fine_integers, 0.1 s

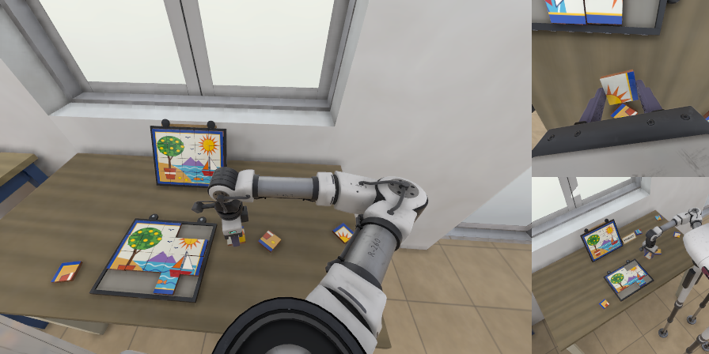R 530 194 69, 1 0 -100, 90 44 1, 54. Base. Camera 248 21 635, 68 18 -71, 26 -97 0
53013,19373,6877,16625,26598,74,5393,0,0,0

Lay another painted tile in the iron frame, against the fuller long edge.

52892,24938,6728,17665,25963,81,4492,1,-1,0
